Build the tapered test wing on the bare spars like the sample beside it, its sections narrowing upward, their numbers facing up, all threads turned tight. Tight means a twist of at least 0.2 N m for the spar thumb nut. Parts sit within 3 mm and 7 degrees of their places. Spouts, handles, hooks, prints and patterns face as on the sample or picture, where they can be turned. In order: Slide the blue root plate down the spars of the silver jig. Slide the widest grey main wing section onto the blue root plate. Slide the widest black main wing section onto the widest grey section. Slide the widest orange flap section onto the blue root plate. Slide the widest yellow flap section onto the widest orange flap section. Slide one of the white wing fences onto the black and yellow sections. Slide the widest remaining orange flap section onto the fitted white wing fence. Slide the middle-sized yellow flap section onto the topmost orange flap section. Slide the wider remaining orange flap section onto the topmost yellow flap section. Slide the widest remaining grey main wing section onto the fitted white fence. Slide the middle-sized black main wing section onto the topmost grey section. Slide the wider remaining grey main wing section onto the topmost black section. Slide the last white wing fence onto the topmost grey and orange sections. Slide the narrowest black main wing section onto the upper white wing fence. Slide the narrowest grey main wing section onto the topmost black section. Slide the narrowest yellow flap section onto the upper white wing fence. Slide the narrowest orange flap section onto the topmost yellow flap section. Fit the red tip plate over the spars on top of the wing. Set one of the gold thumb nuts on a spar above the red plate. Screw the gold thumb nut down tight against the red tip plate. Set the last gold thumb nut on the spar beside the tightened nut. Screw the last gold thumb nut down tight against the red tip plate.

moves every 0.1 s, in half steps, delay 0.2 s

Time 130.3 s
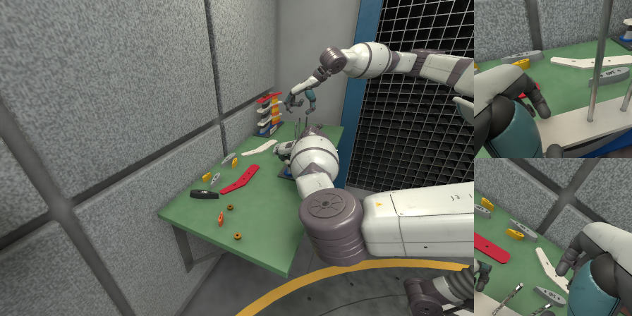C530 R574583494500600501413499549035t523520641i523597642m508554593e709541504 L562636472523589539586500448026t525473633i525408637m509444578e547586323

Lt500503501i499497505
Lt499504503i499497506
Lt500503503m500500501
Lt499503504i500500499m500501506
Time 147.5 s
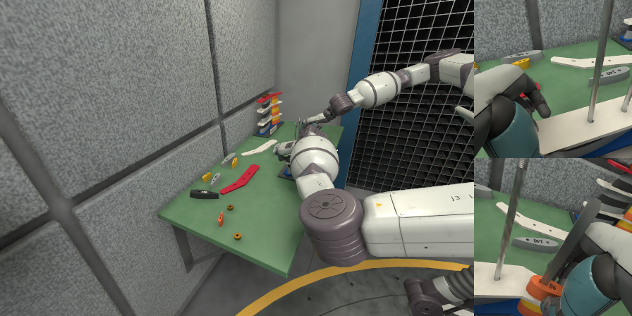C530 R592629510484599494441496581016t522542652i534580654m510577654e726544498 L561636471523589539586500448035t524480640i524404641m508445592e547586323

Rt500491500i500507500m500507500
Rt499490500m499506500
Rt499494500i500502500m499503500
Rt499498501m499500501
Ri500497501
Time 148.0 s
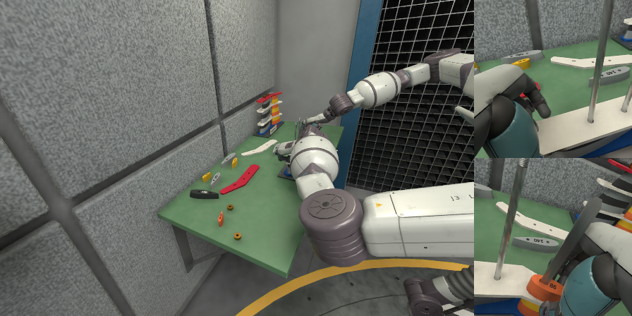C530 R592630510484599494441496581030t522534652i534586654m510584654e726544498 L561636472523589539586500448035t524480640i524404641m508445592e547586323

Ri500498500
hold
hold
R505490505t500498500i500502500m500503500 L497490495500500498500
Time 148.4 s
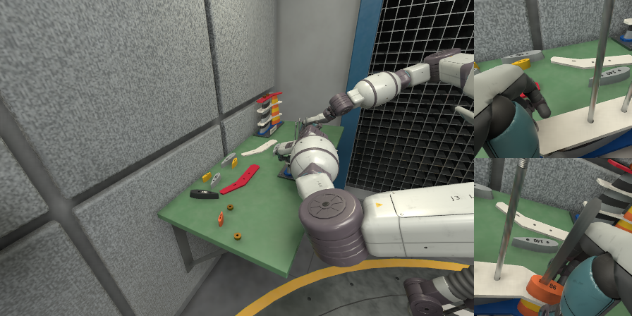C530 R592629510484599494441496581031t521532653i534584655m509584655e726544498 L561636471523589539586500448035t524480640i524404641m508445592e547586323

R511474510t500495500i500505500m500506500 L492476486
R517444516500502498500t500496500m500505500 L484452469
R518416520501504498500m500502500 L477436450e472462454
R508394525501504498500 L464440425e467460428
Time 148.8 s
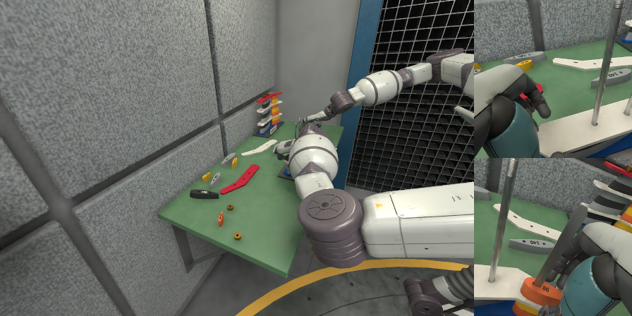C530 R593626511484599494441496581037t521529653i534587654m509588655e728544497 L560633469524589538586499448035t523480640i524404641m508445592e546585321

R496386524501504498500 L458452408e468468409
R488384524501506496500 L453462398e474474397
R481386521501508496500 L453466397e479474394
R460394512501506496500 L455468398e485474392
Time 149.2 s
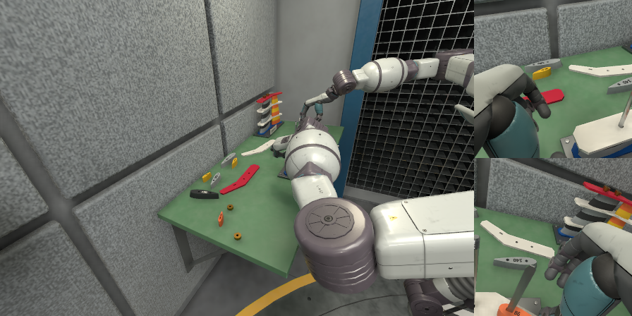C530 R595603517485599495444496583040t521528653i534589654m509588655e733544496 L552621453523589539586500449035t524480640i524404641m508445592e540578306

R435412498501506496500 L455468398e489472393
R410444478501508496500 L453466397e495470394
R393478460503508495500 L453468397e501470392
R388504450503508495500 L453468397e506468393
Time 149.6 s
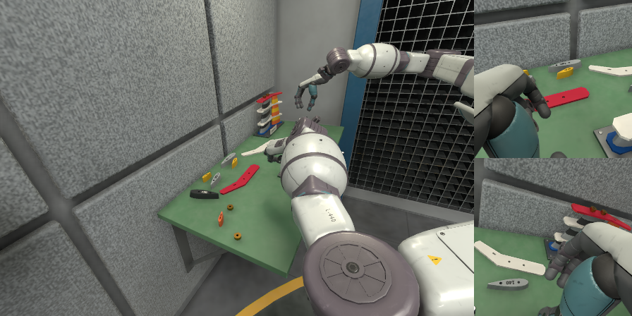C530 R585582519488599496448497585040t521528653i534589654m509588655e722543500 L543613430523589539586500449035t523480640i524404641m508445592e536573283

R391522445503506495500 L453466397e512470394
R395530444501506496500 L455466396e517466398
R399536443501508496500 L458466401e522466399
R401542445503508495500 L465474420e519474423
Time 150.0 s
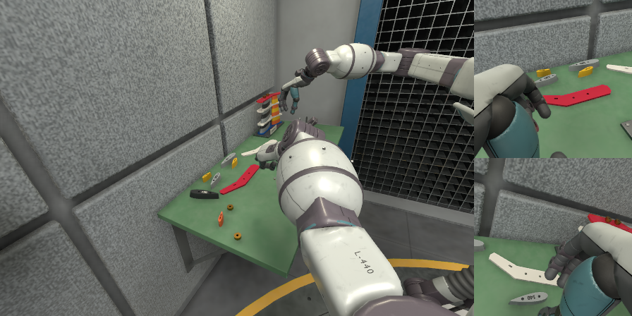C530 R561583508491600498452498588040t521528653i534589654m509588655e695539506 L532606408524589539586500449035t523480640i524404641m508445592e537566260

R403546444503506497500 L473480443
R404548446501506498500e381502485 L483490467
R404550448501508498500e381502479 L492494484
R406554448501508498500e381508473
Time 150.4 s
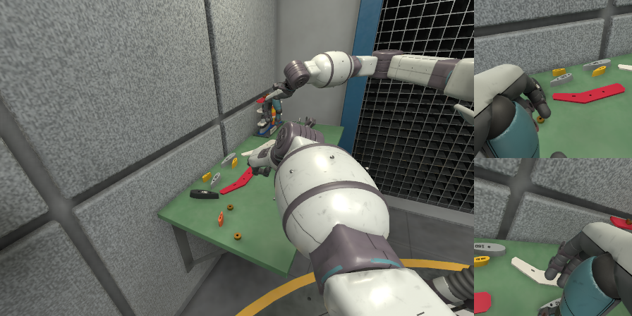C530 R540592496495600499457499590040t521528653i534589654m509588655e668539506 L525601392524589539586499448035t523480640i524404641m508445592e542561242

R410562447501506496500e386518467
R413564450501506498500e391520462
R419574457501506498500
R436588469501506498500
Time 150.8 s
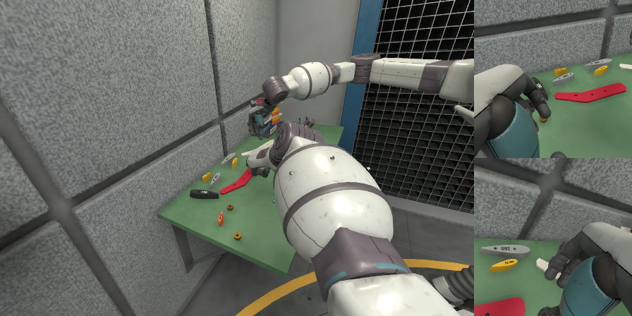C530 R520604485498600499462500593040t521528653i534589654m509588655e642541501 L525600391524589538586499448035t523480640i524404641m508445592e542560240

R458600482e445540471 L500500500
R485600500500504500500e475538484
R507590513e497534495
R514572515
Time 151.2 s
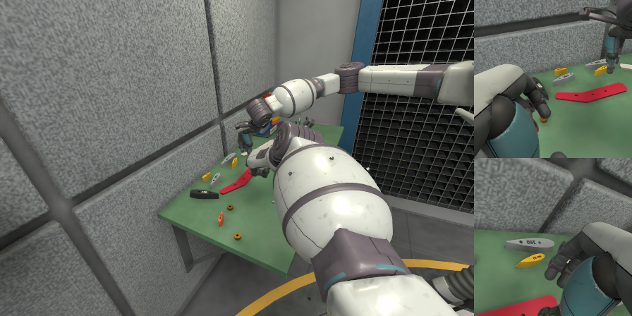C530 R507624479500600500466500594040t521528653i534589654m509588655e624548492 L525601391524589538586499448035t523480640i524404641m508445592e542560240

R513550511
R507528504
R503514503
R500506502
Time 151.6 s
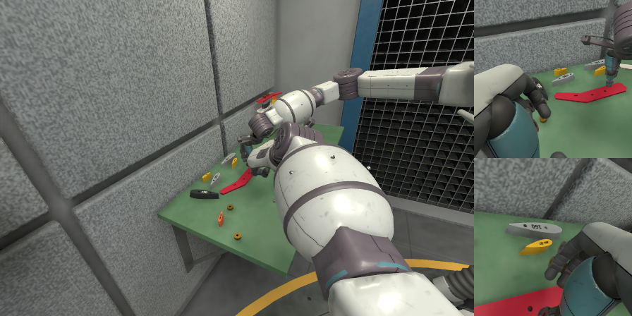C530 R510638482500600500467500594040t521528653i534589654m509588655e624554492 L525601391524589538586499448035t523480640i524404641m508445592e543560240

hold
hold
hold
Rt506502500i500505501m500501500
Rt535517498i501525500m500515503
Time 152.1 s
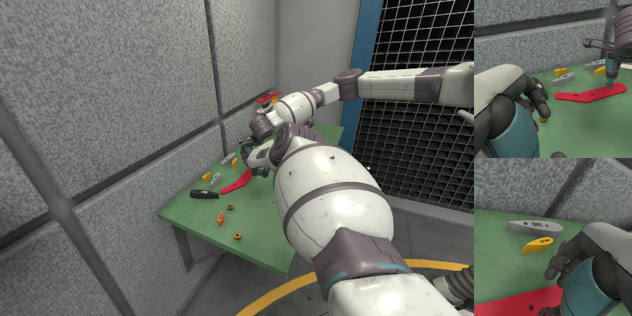C530 R510639482500600500467500594040t521528653i534589654m509588655e625555492 L525601391524589538586499448035t523480640i524404641m508445592e543560240

Rt559542483i503561488m500543504
Rt559565462i503570475m498578488
Rt529576447i502557471m497576476
Rt495565450i501532476m497556469
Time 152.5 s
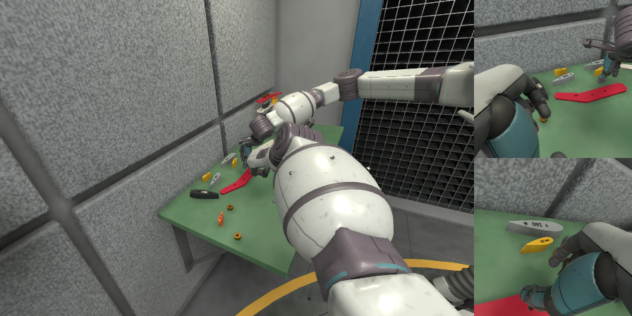C530 R510639482500600500467500594051t568552647i536630651m509616660e625555492 L525601391524589538586499448035t523480640i524404641m508445592e543560240

Rt481539471i500515486
Rt485515490i500507492m500512489
Rt492504499m500505495
R493502498
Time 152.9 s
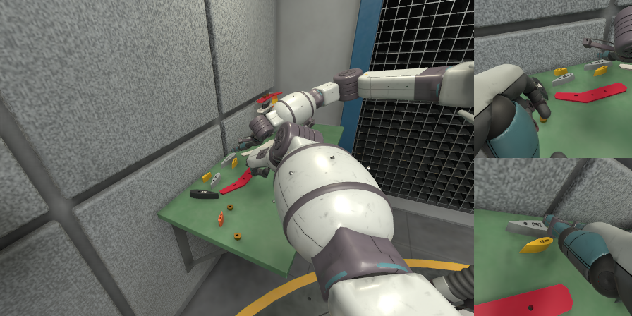C530 R510639482500600500467500594034t577626591i537675622m506686629e625555492 L525601391524589538586499448035t523480640i524404641m508445592e543560240

R480506495t499500501
R464512489t499500500
R450518484
R448526484e446510466
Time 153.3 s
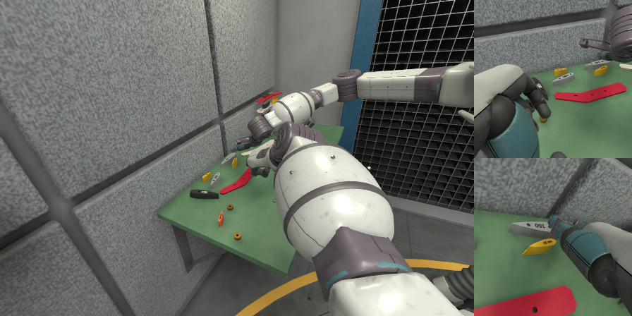C530 R507640481500600500467500594035t573628592i537677619m506690626e623556491 L525600391524589538586499448035t523480640i524404641m508445592e543560240

R453534487
R469532491
R486522495
R498510500
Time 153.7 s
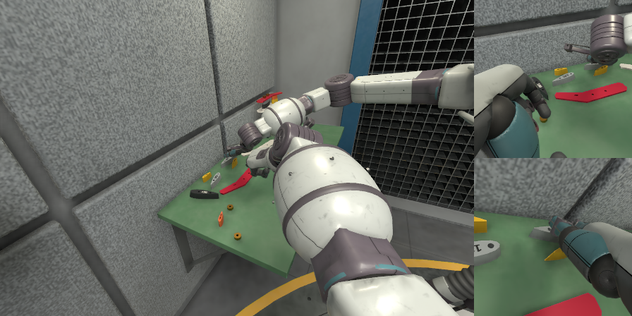C530 R497646478501600500467501594035t572628591i537677619m506690626e613559484 L525601391524589538586499448035t523480640i524404641m508445592e542560240

hold
hold
hold
hold
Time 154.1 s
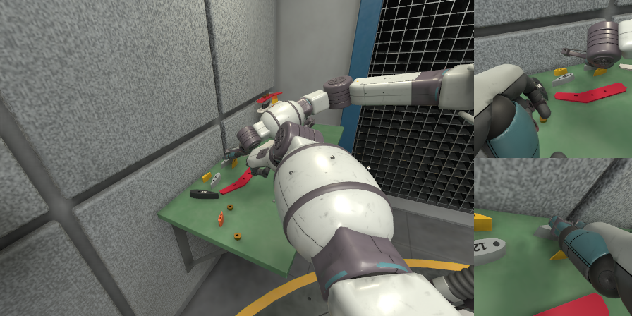C530 R496648478500600500467500594035t572628591i537677619m506690626e611561482 L525600391524589538586499448035t523480640i524404641m508445592e542560240

R500504498
R501506498
R501508496
R501510496
R500510494
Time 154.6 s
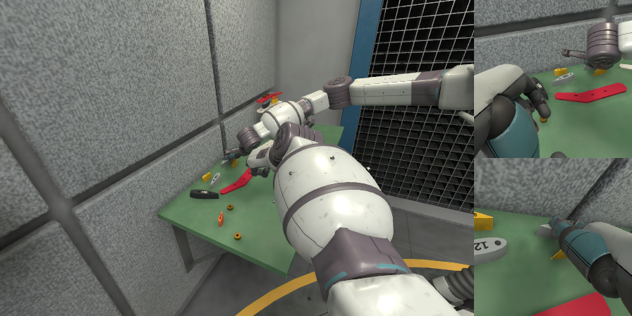C530 R496649478500600500467500594035t572628591i537677619m506690626e611561482 L525601391524589538586499448035t523480640i524404641m508445592e542560240

R500510494
R501508496
R502508500
R500506500
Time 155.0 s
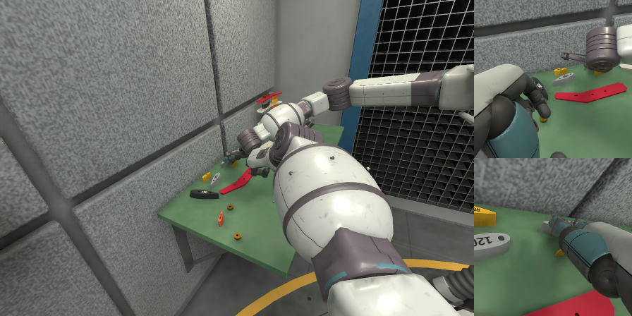C530 R496651477500600500467500594035t572628591i537677619m506690626e611562482 L525601391524589538586499448035t523480640i524404641m508445592e542560240

R500508500
R500508500m500499501
R500510500m500498502
R500500500
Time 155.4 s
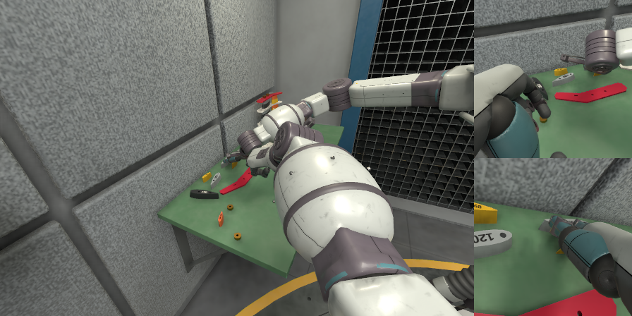C530 R496652476500600500467500594036t572628591i537677619m506691624e610563482 L525600391524589538586499448035t523480640i524404641m508445592e542560240

Rm500497504
Rm500497504
Rm500497503
hold
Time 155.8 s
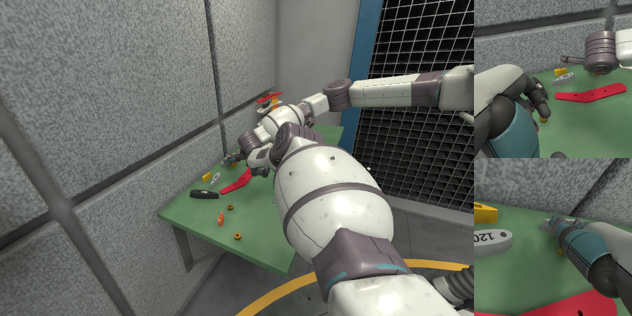C530 R496652476500600501467499594035t572628591i537677619m506691624e610563482 L525601391524589538586499448035t523480640i524404641m508445592e542560240

Rm500497503
hold
R504502499498502499500m500497504
R509504494
R515504486
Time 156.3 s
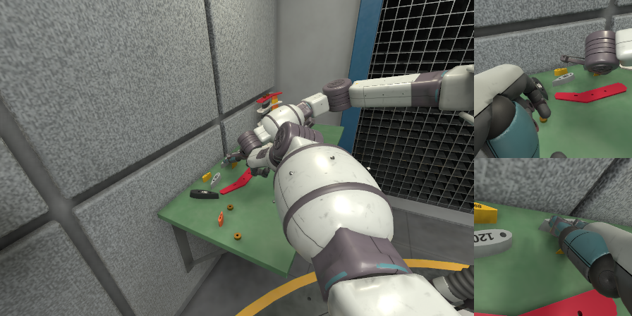C530 R496652476500600501467499594035t572628591i537677619m506690625e611563482 L525601391524589538586499448035t523480640i524404641m508445592e542560240

R518502483496500499500
R518502481m499496505
R517504479
R517504479m499495505
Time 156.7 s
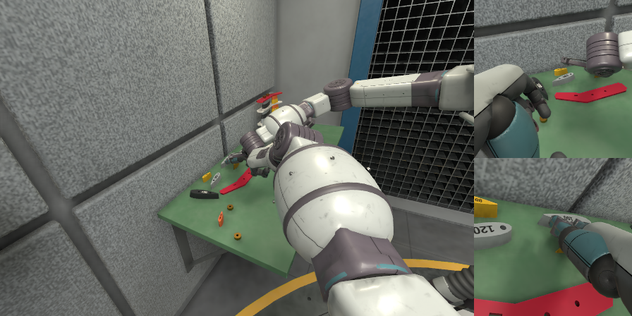C530 R499652474500600500467500595035t572628591i537677619m507691625e612563483 L525601391524589538586499448035t523480640i524404641m508445592e542560240

R519504479m499496504
R519504479m499496504
R519504479m499496504e503496503
R517504479
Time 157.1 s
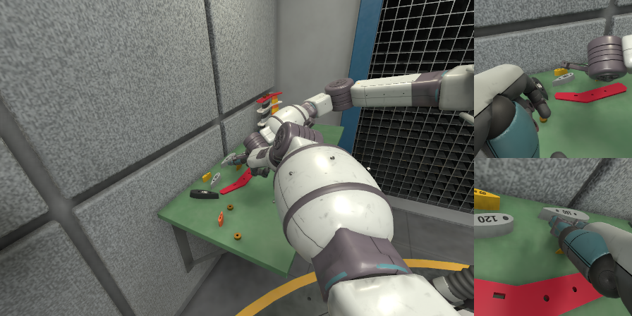C530 R503652469500600500467500594035t572628591i537677619m506690625e614563484 L525601391524589538586499448035t523480640i524404641m508445592e542560240

R518504481
R519504479m500496505
R516504481
R509504487m500496505
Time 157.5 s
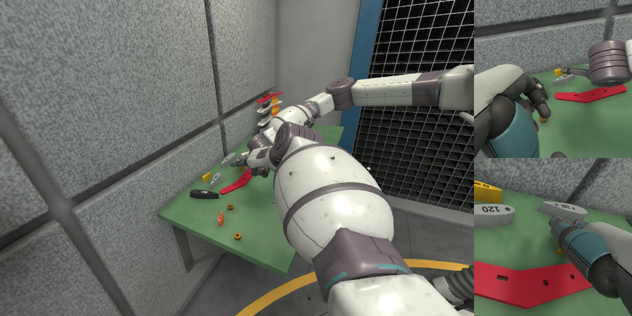C530 R507652465500600500467500594035t572628591i537677619m506689626e615563485 L525601391524589538586499448035t523480640i524404641m508445592e542560240

R505502495
R503500497
R502494500498500499500m500496504
R500484500
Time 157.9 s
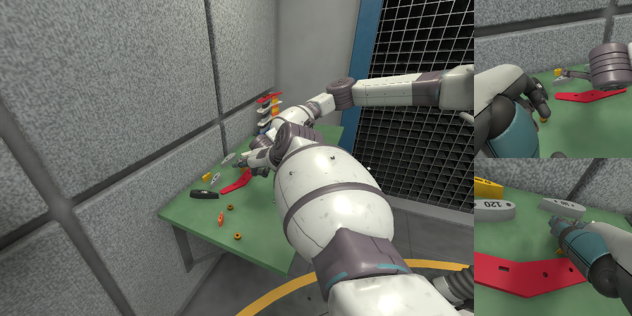C530 R509652463500600500467500594035t572628591i537677619m506689626e616563485 L525601391524589538586499448035t523480640i524404641m508445592e542560240

R500472500m500498502
R500462500m500502498e501478506
R500458500m500503497
R498460500m500503497
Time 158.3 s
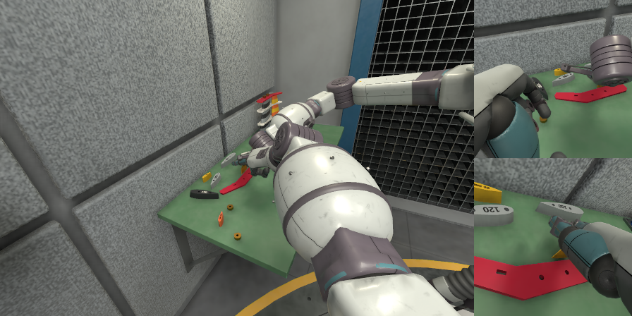C530 R509647463500600499467501594033t572628591i537677619m506686630e616562486 L525601391524589538586499448035t523480640i524404641m508445592e542560240

R500470500m500502498
R500486500
hold
hold
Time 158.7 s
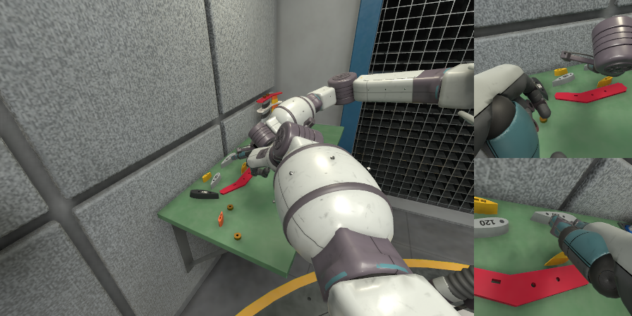C530 R509640463500600499467501594035t572628591i537677619m506689626e617558487 L525600391524589538586499448035t523480640i524404641m508445592e542560240

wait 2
Rt511493504i500495506m500498502
Rt527464523i499485516m501485513
Rt520428545i497467527m502465523
Rt482398556i497465525m503455524
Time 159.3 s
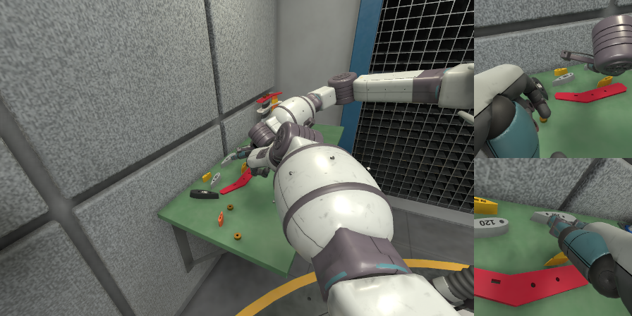C530 R509640463500600499467501594036t578625593i537675622m506688627e617558487 L525600391524589538586499448035t523480640i524404641m508445592e542560240

Rt431396542i497468519m502459516
Rt430423519i499481509m501475507
Rt458462502m500486501
Rt489481496m500494500
